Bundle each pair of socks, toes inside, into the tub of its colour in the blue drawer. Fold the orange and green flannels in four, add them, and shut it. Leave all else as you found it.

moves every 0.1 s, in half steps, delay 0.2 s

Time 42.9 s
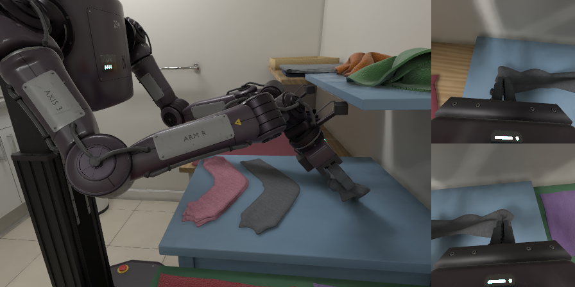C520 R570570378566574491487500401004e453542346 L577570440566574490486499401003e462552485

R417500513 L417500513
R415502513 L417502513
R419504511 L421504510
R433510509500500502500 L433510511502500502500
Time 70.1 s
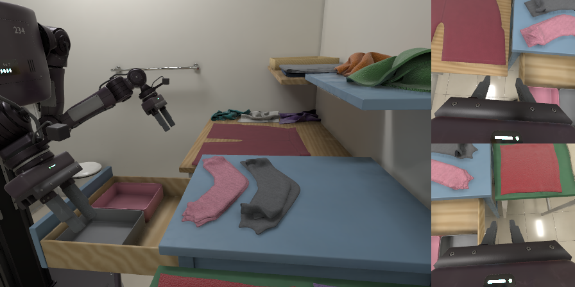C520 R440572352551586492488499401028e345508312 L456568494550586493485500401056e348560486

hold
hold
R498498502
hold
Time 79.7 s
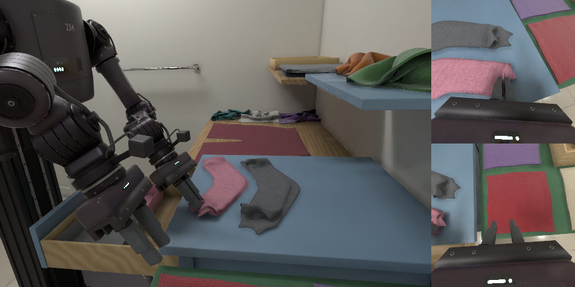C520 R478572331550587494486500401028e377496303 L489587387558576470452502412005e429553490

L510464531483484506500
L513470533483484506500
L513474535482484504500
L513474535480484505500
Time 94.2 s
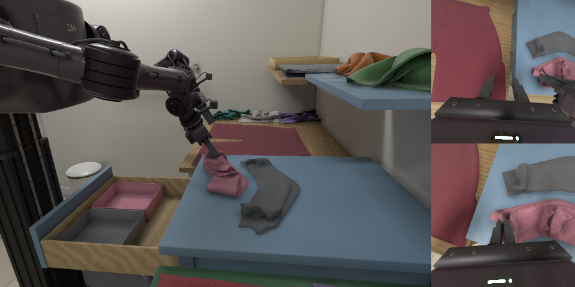C520 R499582456549586515522504403005e452507374 L496565497552583481486486402040e402533547

R503472463518516502500
R503472461518516502500
R502478459516516500500
R503480459518516500500
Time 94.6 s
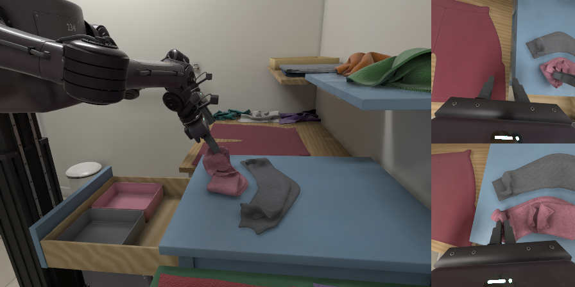C520 R501575449550584520510518402006e451506362 L497565497552583481486486402040e402533547

R503484459518516500500
R504486457518516498500
R504488455518516498500e474502445
R504492455520516497500e470502444
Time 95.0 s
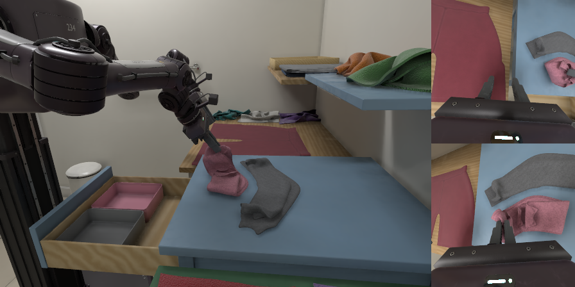C520 R502571440553581525498531405006e447507350 L496565497552583481486486402040e402533547

R504494455520512497500
R502498455520508497500
R504504457522504497500
R504510457522502497500
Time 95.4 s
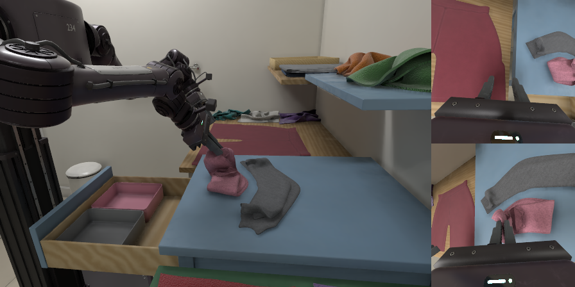C520 R503570430557576531489544411006e440508338 L496565497552583481486486402040e402533547

R503514459520500495500
R503520463520500495500
R502526471518500498500e466508474
R501530480516500498500e475508483
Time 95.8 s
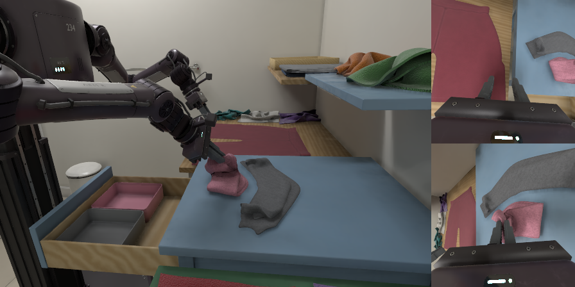C520 R504573421559569541489558419006e429510326 L496565497552583481486486402040e402533547

R500526488512500498500
R499518494
R497508496502500498500
hold
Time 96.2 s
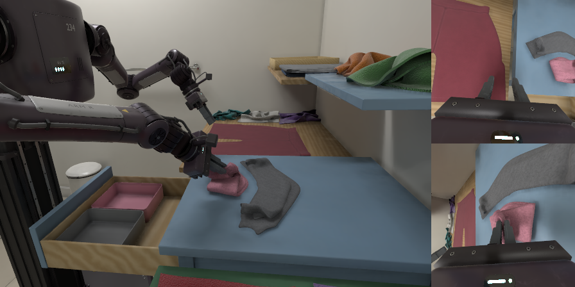C520 R505578417560564548489566425005e423513322 L496565497552583481486486402040e402533547

R498498500502500500500
R498498500
hold
hold
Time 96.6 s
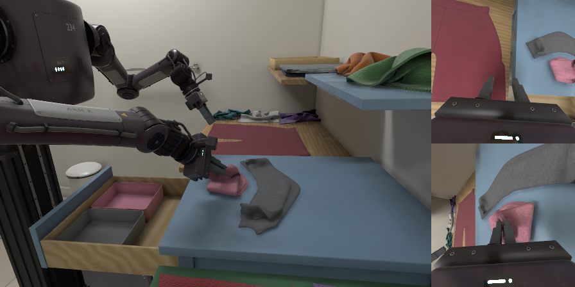C520 R505579417561563548490567426005e423513321 L496565497552583481486486402040e402533547

hold
R497498496
R499500494
R499502490
R498506486
R498506484
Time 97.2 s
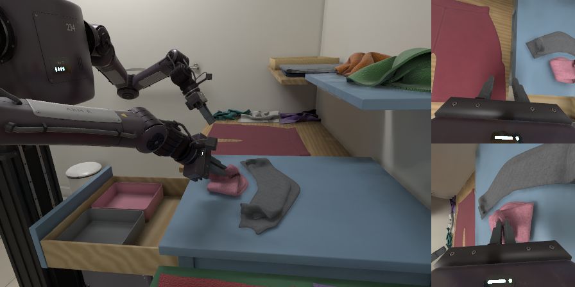C520 R505579417561563549490567426005e422513321 L496565497552583481486486402040e402533547

R498504482
R498502486
R499502492
hold
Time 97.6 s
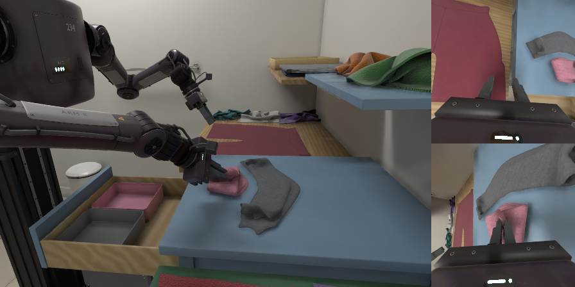C520 R505581414561563548490567426005e421513320 L496565497552583481486486402040e402533547

hold
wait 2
R497498496500500500531
R497500492
hold
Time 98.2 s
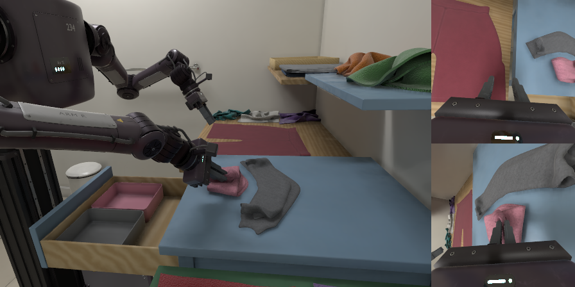C520 R505581413561563549490567426005e420513320 L496565497552583481486486402040e402533547

hold
hold
hold
hold
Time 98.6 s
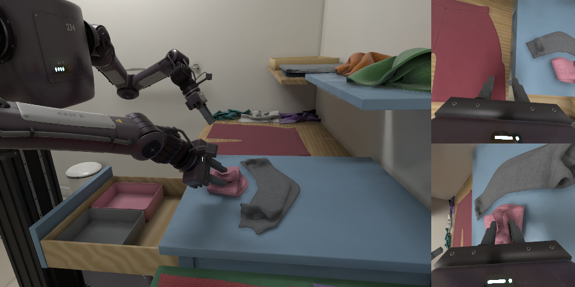C520 R505581412561563548490566426036e420513319 L496565497552583481486486402040e402533547

hold
hold
R497496496
R495490491
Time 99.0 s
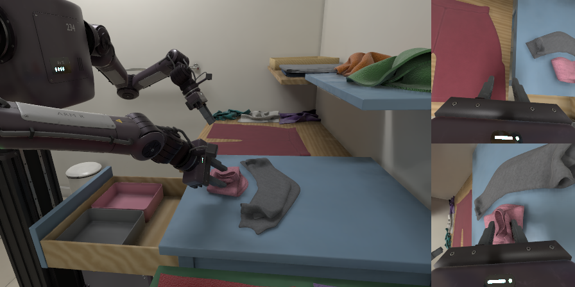C520 R505581412561563548490567426036e420513319 L496565497552583481486486402040e402533547

R492484483
R489478475
R485474468
R484474460498500500500
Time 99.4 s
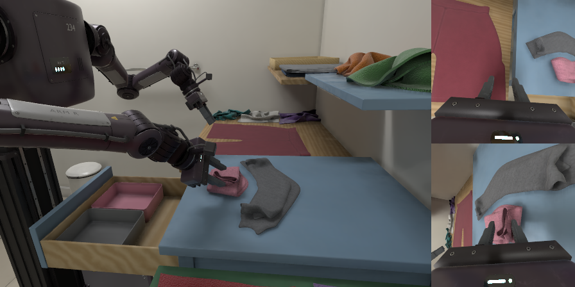C520 R503579409561563548490566426036e418512318 L497565497552583481486486402040e402533547

R481476450490500503500e479468477
R478476442482498504500e481464480
R477476435478498505500e475462477
R474476427476498505500
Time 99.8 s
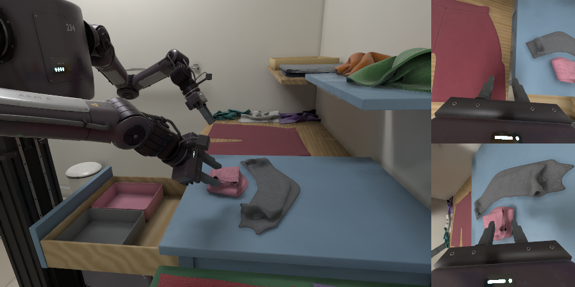C520 R500574400560566545489563423036e412506312 L496565497552583481486486402040e402533547

R471476421476498505500
R471476421478498505500
R477482438484500504500
R484490460490500503500
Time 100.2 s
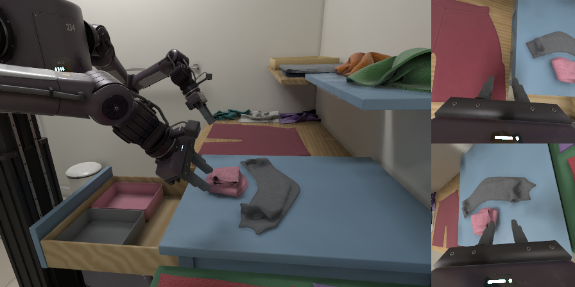C520 R494568383556575534488548413036e405498307 L496565497552583481486486402040e402533547

R493494481
R497498494498500500500
hold
hold
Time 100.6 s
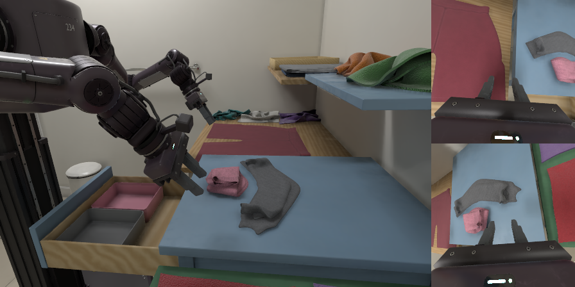C520 R492566375555578529488542410036e399495305 L496565497552583481486486402040e402533547

hold
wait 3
R501500506498496500534
R504500512496490503500
R507500519494480503500
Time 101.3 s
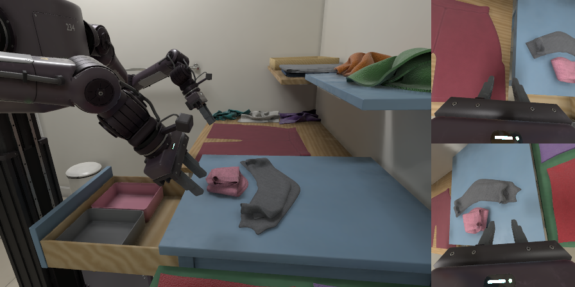C520 R492567376555578529488542410036e399495305 L496565497552583481486486402040e402533547

R509500525490472503500
R510500529488470504500
R510500531488468504500e551496521
R508500531488468504500e552492523
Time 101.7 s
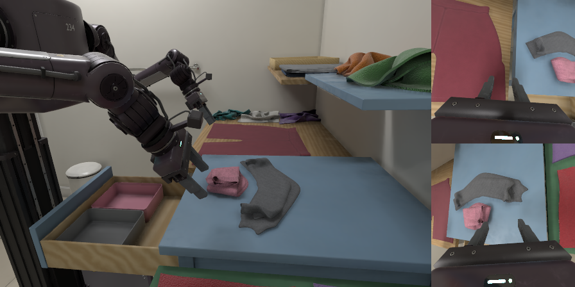C520 R493567380549581533500537407070e405496307 L496565497552583481486486402040e402533547

R508500531488468504500
R508502531488468504500
R508502531488468504500
R508502531488468504500
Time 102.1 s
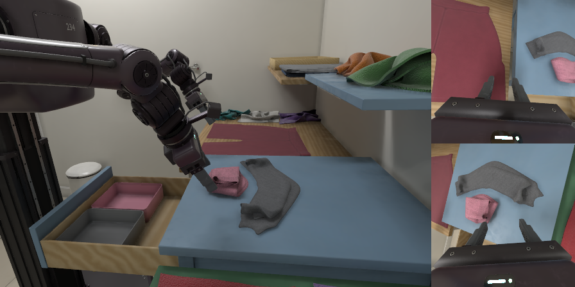C520 R496567387538585536522529407070e416495312 L497565497552583481486486402040e402533547

R506502531489468506500
R506500531489468506500
R506500529488468504500
R506502529488468504500
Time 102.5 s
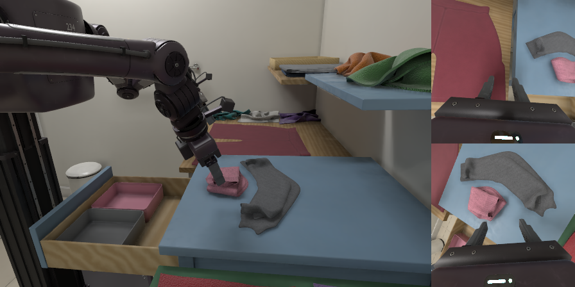C520 R498568394526590536544523413070e426494319 L497565497552583481486486402040e402533547

R504504530488468504500e545482546
R504502530488468504500
R504502530488468504500
R504502530488468504500
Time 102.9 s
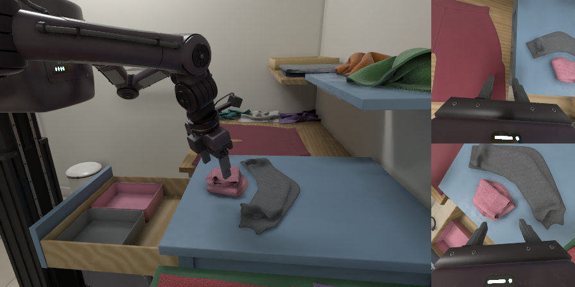C520 R500569401514593533564517425070e436491328 L496565497552583481486486402040e402533547

R506502529488468502500
R506504531488468500500
R505508534488468498500
R505510538487470496500
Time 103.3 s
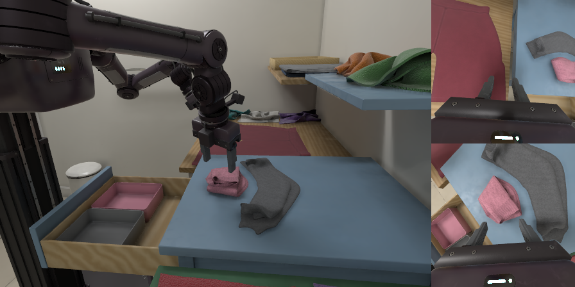C520 R502570408504596527580513441070e445487340 L497565497552583481486486402040e401533547

R505514538487470494500
R505518534487468494500
R504520530487468496500
R503522522487470496500
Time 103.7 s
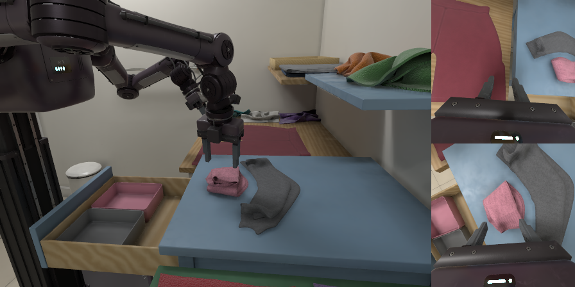C520 R503572416501598518592506462070e451486353 L496565497552583481486486402040e401533547

R502524512489472495500
R499534504494484497500
R498542500e503516522
R498542498
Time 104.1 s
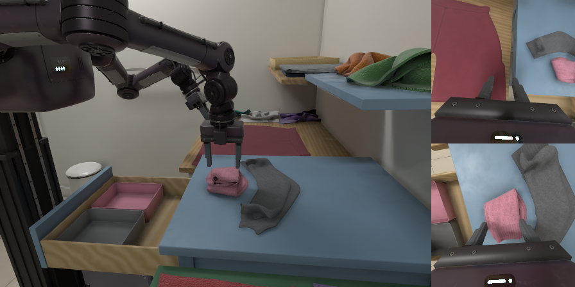C520 R505578421501600509599501484070e454486365 L497565497552583481486486402040e402533547

R498534498
R496526501
R498518498
R498510498
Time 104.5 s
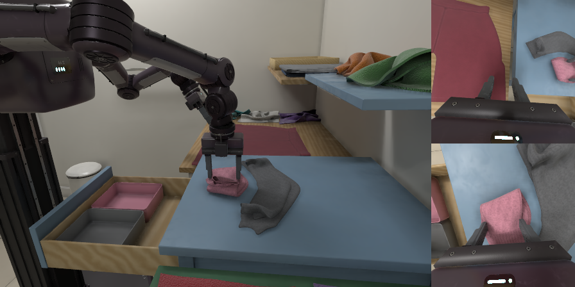C520 R505587421501600508599500486070e455490367 L496565497552583481486486402040e402533547

R498506498
hold
hold
hold
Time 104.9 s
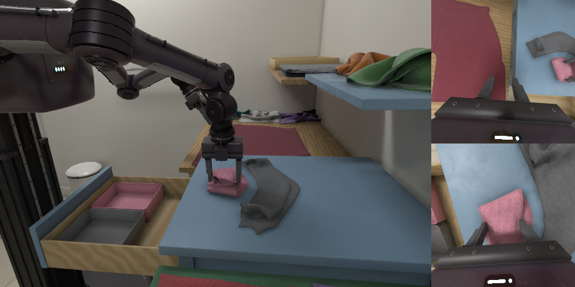C520 R505589422502600508599499486070e454491368 L496565497552583481486486402040e402533547

R496506499
R496508499
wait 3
R496508499500498502496
hold
R496506499502500502496
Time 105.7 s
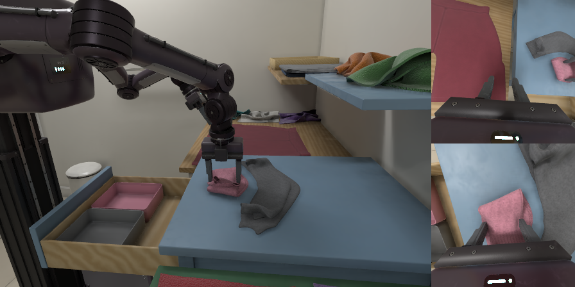C520 R505589422502600508599499486070e454491368 L496565497552583481486486402040e402533547

hold
R496508499500500502496
hold
R492506499500500502496
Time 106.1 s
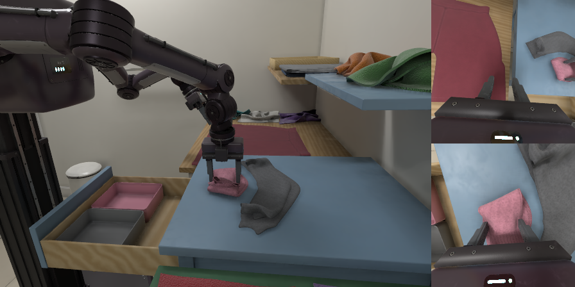C520 R505589422503600508599499486063e454491368 L496565497552583481486486402040e402533547

hold
R494508499501500504496
hold
R492506497500498502496
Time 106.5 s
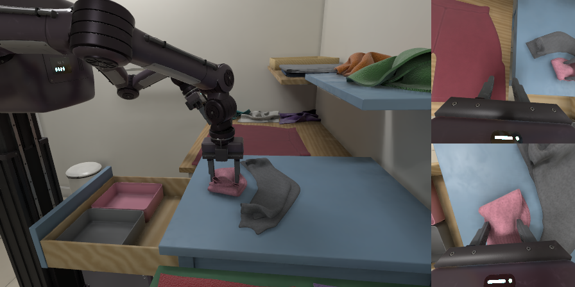C520 R505589422503600508599498486056e454491368 L496565497552583481486486402040e402533547

hold
R494508497500500502496
hold
R492508499501500504496
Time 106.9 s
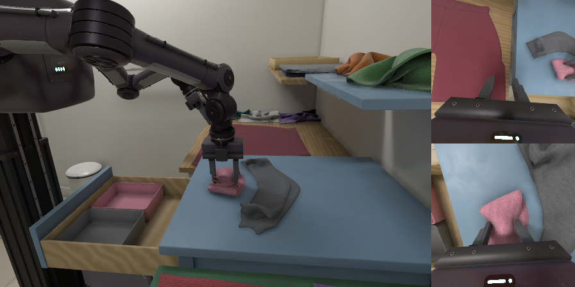C520 R505589422503600508599498487049e454491368 L496565497552583481486486402040e402533547

hold
R494508497500500502496
hold
R492508497501500504496
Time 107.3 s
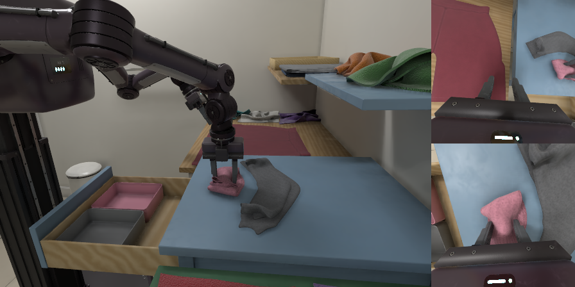C520 R505589422503600508599498486042e454491368 L496565497552583481486486402040e402533547

hold
R492508497500500502496
hold
R494508499500500502496
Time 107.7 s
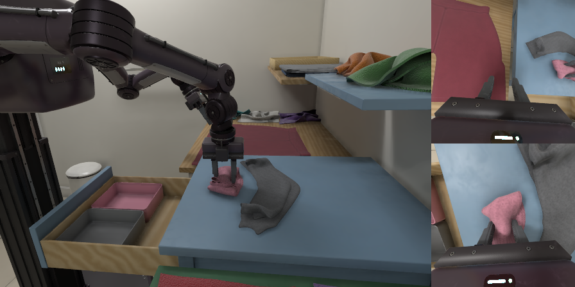C520 R505589422502600508599499487036e454491368 L496565497552583481486486402040e402533547

hold
R492508497501500504496
hold
R494508499500502502496
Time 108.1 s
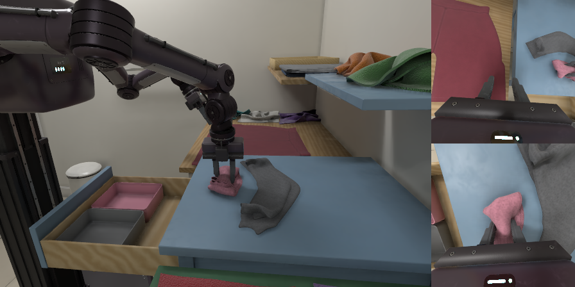C520 R505589422503600508599498487029e454491368 L496565497552583481486486402040e402533547

hold
R492508497500500502496
hold
R494508497500500502496
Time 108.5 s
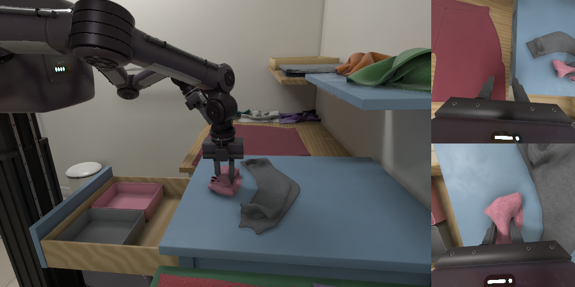C520 R505589422503600508599499486024e454491368 L496565497552583481486486402040e402533547

hold
R492508497500500502496
hold
R494508499498500502496
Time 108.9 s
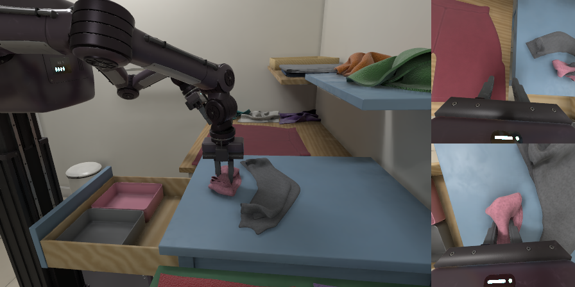C520 R505589422503600508599499486022e454491368 L496565497552583481486486402040e402533547

hold
R492508499500500502496
hold
R494508497500500502505
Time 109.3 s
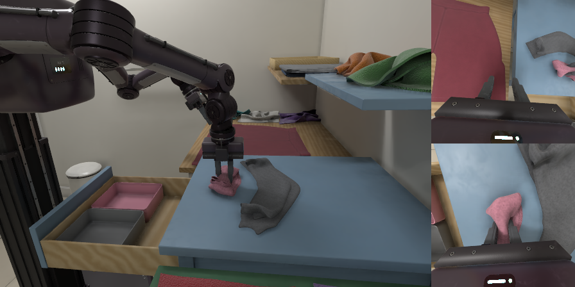C520 R505589422503600508599499486020e455491368 L496565497552583481486486402040e402533547

hold
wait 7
R494502499
R494494499
R492480499
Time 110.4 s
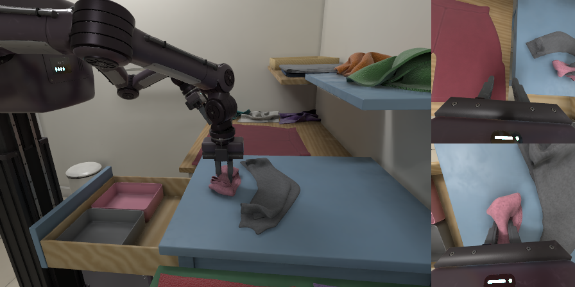C520 R505589422503600508599498487020e454491368 L496565497552583481486486402040e402533547

R492466499502502502505
R492462499
R488462502500500500500
R477462507
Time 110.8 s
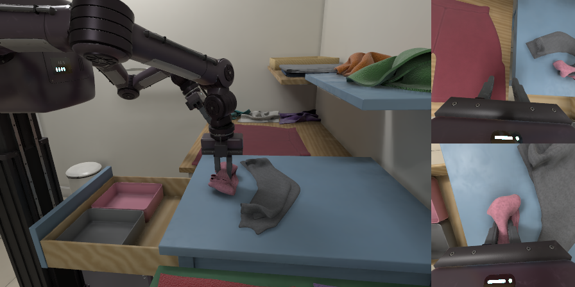C520 R504585422502600508599499486019e454489366 L497565497552583481486486402040e402533547

R459466514
R438472521
R423476525e496490482
R417488528e498494486
